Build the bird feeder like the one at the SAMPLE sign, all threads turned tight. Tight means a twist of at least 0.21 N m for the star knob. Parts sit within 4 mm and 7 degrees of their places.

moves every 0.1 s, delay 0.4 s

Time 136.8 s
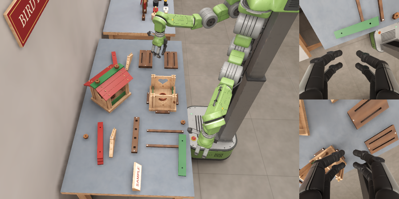C551 R514759559499600499559501581019t518482647i518518646m482518646r482482646e588708580 L562763387500600500541500591033t518525647i518475646m482475647r482525647e595703456

R494494564501518500500
R494494564501517500500
R494494564500516500500
R495494563500515500500
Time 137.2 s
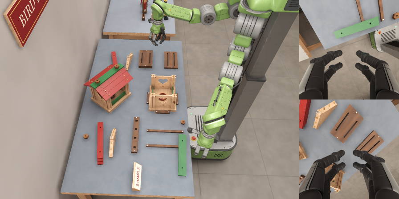C551 R511757587500600499579501562019t518482647i518518646m482518646r482482646e588707587 L562763387500600500541500591033t518525647i518475646m482475647r482525647e595703456

R495494563501514501500
R494494563501513501500
R495494561501511500500
R496494555501509500500
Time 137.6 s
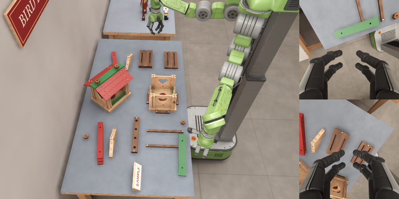C551 R509754614500600499592500540019t518482647i518518646m482518646r482482646e582705596 L562763387500600500541500591033t518525647i518475646m482475647r482525647e595703456

R496495546501508501500
R497496533501505501500
R499497519501502500500
R501499508501501500500
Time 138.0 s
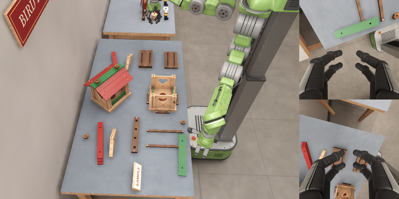C551 R506752641500600499598500521019t518482647i518518646m482518646r482482646e575701607 L562763387500600500541500591033t518525647i518475646m482475647r482525647e595703456

hold
R501499500
hold
hold
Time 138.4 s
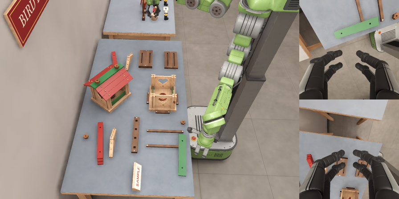C551 R505750656500600499599500513019t518482647i518518646m482518646r482482646e570698615 L562762387500600500541500591033t518525647i518475646m482475647r482525647e595703456

hold
hold
R500500499 L501499500
hold
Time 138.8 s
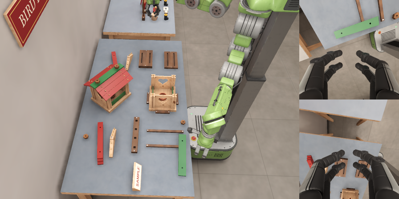C551 R505750657500600500599500513019t518482647i518518646m482518646r482482646e570698616 L562763387500600500541500591033t518525647i518475646m482475647r482525647e595703456

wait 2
B502503500
B507510500
B515520501
B523530501
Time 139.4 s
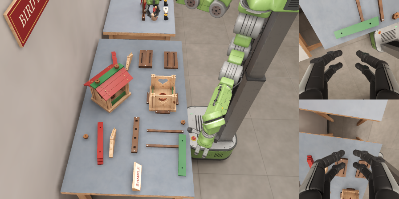C551 R505750656500600500599500513019t518482647i518518646m482518646r482482646e570698615 L562762387500600500541500591033t518525647i518475646m482475647r482525647e595703456

B529539501
B533545502
B537549502
B538550502
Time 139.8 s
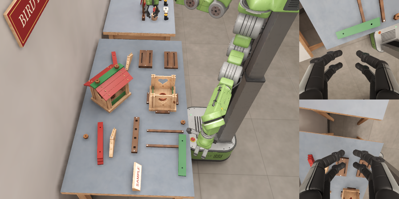C551 R502751654499600499599501513019t518482647i518518646m482518646r482482646e566698611 L560761384500600499541501591033t518525647i518475646m482475647r482525647e592703452

B537549502
B534545502
B530540501
B525533501
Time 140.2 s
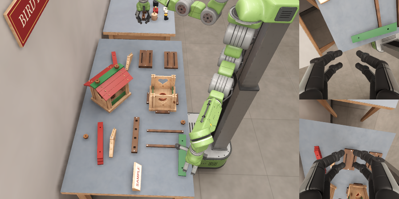C551 R486750633500600500599500513019t518482647i518518646m482518646r482482646e551698593 L544763364500600500540500592033t518525647i518475646m482475647r482525647e577703433

B518524501
B510514501
hold
hold
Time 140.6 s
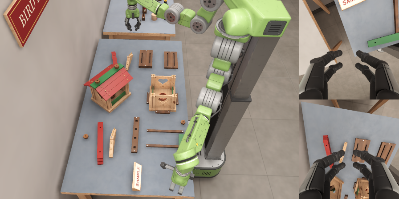C551 R469750612500600500599500514019t518482647i518518646m482518646r482482646e535698573 L529763344500600500540500592033t518525647i518475646m482475647r482525647e562703414

hold
hold
hold
hold
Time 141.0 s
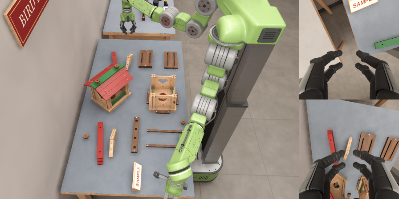C551 R463750605500600500599500514019t518482647i518518646m482518646r482482646e529698566 L524763336500600500539500592033t518525647i518475646m482475647r482525647e557703407

hold
hold
hold
hold
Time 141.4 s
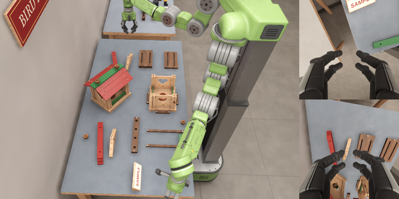C551 R464751607499600499599501514019t518482647i518518646m482518646r482482646e529698566 L525762338500600500539500592033t518525647i518475646m482475647r482525647e557703407

L497500506500501500500
L491502511500503500500
L482504519500505500500
L473506528500508500500
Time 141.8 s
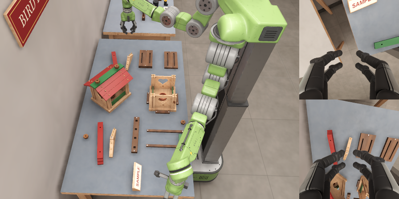C551 R464750605500600500599500514019t518482647i518518646m482518646r482482646e529698566 L524763337500600500539500592033t518525647i518475646m482475647r482525647e557703407

L465508537500513500500
L461509544500516500500
L459509546500518501500
L458509546501520501500
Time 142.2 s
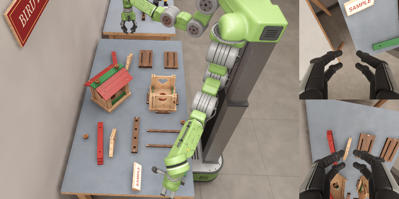C551 R464750606500600500599500514019t518482647i518518646m482518646r482482646e529698566 L520763342500600500543500590033t518525647i518475646m482475647r482525647e556704410

L458510545501521500500
L457510545501522500500
L458509545501523501500
L458509545501524501500
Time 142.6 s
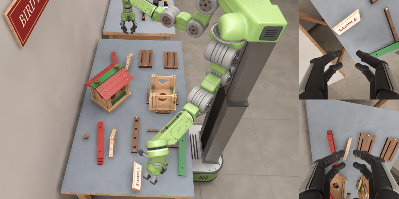C551 R464750606500600500599500514019t518482647i518518646m482518646r482482646e529698566 L503767360500600499563501578033t518525647i518475646m482475647r482525647e554706419

L457510545500523501500
L458510545500522501500
L458509545501521501500
L458510545501519501500
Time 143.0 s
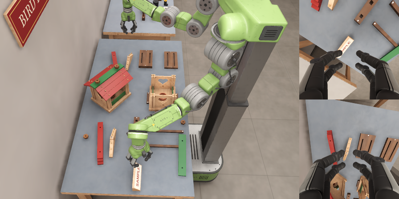C551 R464750606500600500599500514019t518482647i518518646m482518646r482482646e529698566 L485772380501600499585500553033t518525647i518475646m482475647r482525647e548708424

L459513543501517501500
L462516539501514501500
L470519531500511501500
L480520522500507501500
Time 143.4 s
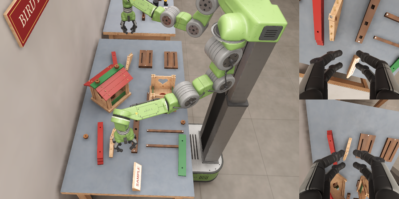C551 R464750606500600500599500514019t518482647i518518646m482518646r482482646e529698566 L466776400500600499598500522033t518525647i518475646m482475647r482525647e538709427

L490517511501504501500
L496512503
L500506500
L501502499
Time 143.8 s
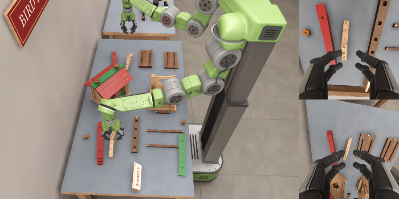C551 R464751606500600500599500514019t518482647i518518646m482518646r482482646e530698566 L450784418501600499600499500033t518525647i518475646m482475647r482525647e525708431

hold
L501499499
hold
L501503499
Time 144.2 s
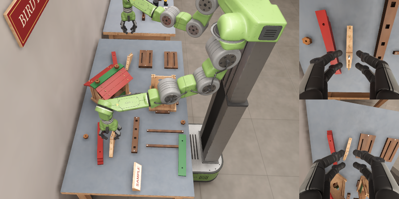C551 R464750606500600500599500514019t518482647i518518646m482518646r482482646e530698566 L447789421500600500600500497033t518525647i518475646m482475647r482525647e521709432

R501499499 L501508499
L501514499
L500519499
L501521499499500501500
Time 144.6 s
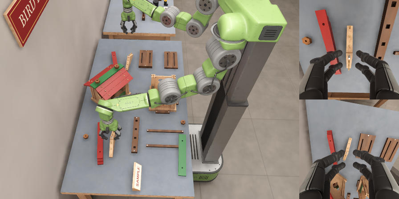C551 R464751606500600500599500514019t518482647i518518646m482518646r482482646e530698566 L447790421500600500600500497033t518525647i518475646m482475647r482525647e522709432

L501521499
L501516499
L501509500
L502504500500500500500
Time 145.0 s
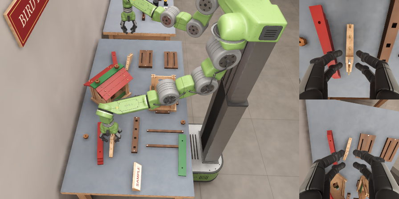C551 R464751606500600500599500514019t518482647i518518646m482518646r482482646e530698566 L446797421500600500600500497033t518525647i518475646m482475647r482525647e520710432

hold
hold
hold
Lt500494500i500504500m500505500r500495500
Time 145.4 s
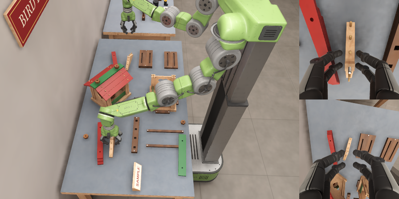C551 R464751606500600500599500514019t518482647i518518646m482518646r482482646e530698566 L447803421500600499600500497033t518525647i518475646m482475647r482525647e518712431

hold
Lt500494500i500504500m500505500r500495500
Lt500494500i500504500m500505500r500495500
Lt500494500i500504500m500505500r500495500
Lt500494499i500504500m500505500r500495500
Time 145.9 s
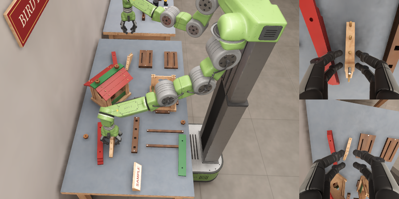C551 R464751606500600500599500514019t518482647i518518646m482518646r482482646e530698566 L446803421500600499600500497029t518522647i518477646m482477647r482523647e518712431

Lt500499499i500504500m500501500r500495500
Lt500498499i500501500m500501499r500499500
Lt500491497i500510496m500511496r500490496
Lt500484494i500519492m500521491r500481491
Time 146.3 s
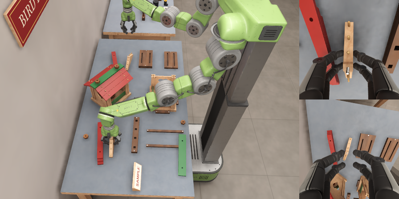C551 R464751606500600500599500514019t518482647i518518646m482518646r482482646e530698566 L447803421500600499600500497018t518515647i518481646m482482647r482517647e518712431

Lt500480491i500526487m500527487r500474487
Li500526488r500475488
Lt500482491
hold
hold
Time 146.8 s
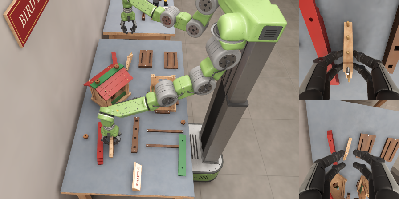C551 R464751606500600500599500514019t518482647i518518646m482518646r482482646e530698566 L446803421500600499600500497014t518513647i518482646m482484646r482515646e518712431

hold
L501495500
L502489502
L504481509500503500500e509502505
L508475519500505500500
L514473532500509500500
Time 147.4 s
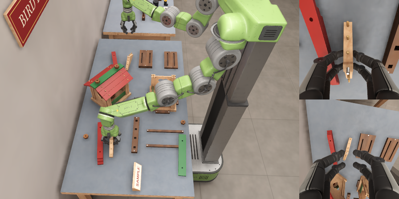C551 R464751606500600500599500514019t518482647i518518646m482518646r482482646e530698566 L447803421500600499600500497014t519513646i518483646m482484646r482514646e518712431

L520473543500513500500
L524476550500516499500
L527478554501519499500
L529480555501522499500
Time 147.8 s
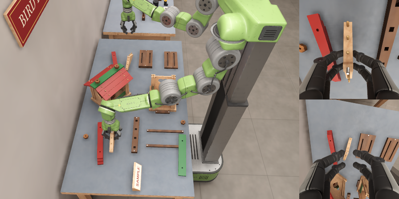C551 R464751606500600500599500514019t518482647i518518646m482518646r482482646e530698566 L449794427499600499600501491014t519513646i518483646m482484646r482514646e523713434

L530482555500524499500
L532482554500525499500
L534482553501526499500
L535481552501527499500
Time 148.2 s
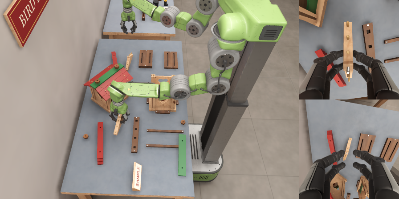C551 R464751606500600500599500514019t518482647i518518646m482518646r482482646e530698566 L459784448499600499594501466014t519513646i518483646m482484646r482514646e535713441

L537481551501527499500
L539482549500527499500
L540482549500526498500
L541482548501525498500
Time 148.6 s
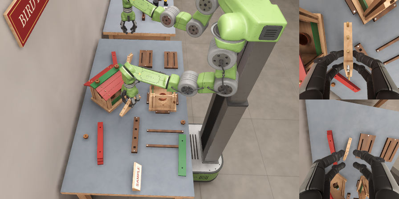C551 R464751606500600500599500514019t518482647i518518646m482518646r482482646e529698566 L473776472499600499575500434014t519513646i518483646m482484646r482514646e546712447

L542481547501525499500
Re499499500 L544482545501523499500e508501510
L545484544500521499500e506502512
L543489540500518499500e505498512
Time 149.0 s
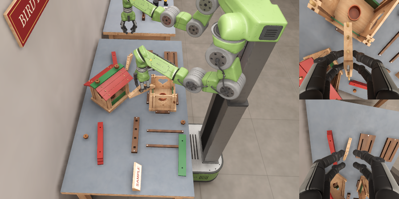C551 R464751606500600500599500514019t518482647i518518646m482518646r482482646e529698566 L490768493499600499543499410014t519513646i518483646m482484646r482514646e554710450

L540493536501514499500e504496512
L532502527501510499500e503501509
L523509517501507499500
L513512508
